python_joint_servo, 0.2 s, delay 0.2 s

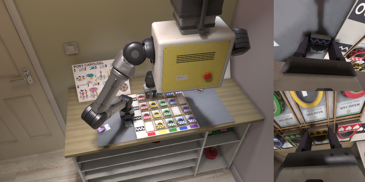R joints 38 -6 -92 57 42 -68 -111, 374 113 39, 1 0 -100, -7 100 0, 50. L joints -25 39 -28 107 20 -66 42, 180 301 30, 0 0 -100, 12 -99 0, 60. Torso joints 707. Base. Camera -792 287 1183, 73 -5 -68, -11 -99 -5
right.servo_j([0.669, -0.108, -1.599, 0.986, 0.729, -1.182, -1.933])
right.gripper.move(0.050)
left.servo_j([-0.428, 0.681, -0.488, 1.866, 0.345, -1.154, 0.741])
left.gripper.move(0.060)
torso.move(0.707)
base.move(0.000, 0.000, 0.000)

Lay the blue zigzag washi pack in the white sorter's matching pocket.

right.servo_j([0.671, -0.106, -1.599, 0.992, 0.729, -1.186, -1.931])
right.gripper.move(0.060)
left.servo_j([-0.429, 0.683, -0.487, 1.870, 0.345, -1.157, 0.742])
left.gripper.move(0.049)
